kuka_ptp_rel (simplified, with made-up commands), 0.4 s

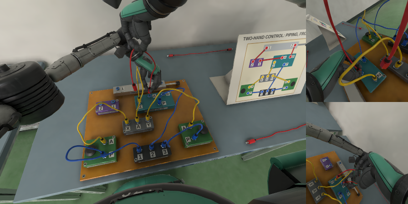R joints 105 48 -81 125 71 -73 53, 444 -37 1109, 8 4 -100, 88 47 9, 0, tips 17 39 107, 19 52 108, 6 45 63, -10 43 56, -22 42 51. L joints 80 -1 -82 40 115 -84 -66, 485 -84 895, -28 8 -96, 31 95 -1, 4, tips 15 -35 124, 23 -52 126, 7 -57 125, -10 -43 56, -22 -42 50. Torso joints 272. Base. Head -11 49. Camera 117 -15 1316, 57 -13 -81, -20 -98 2

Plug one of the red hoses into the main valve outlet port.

R: GRIP(0.4)
L: GRIP(0.0)
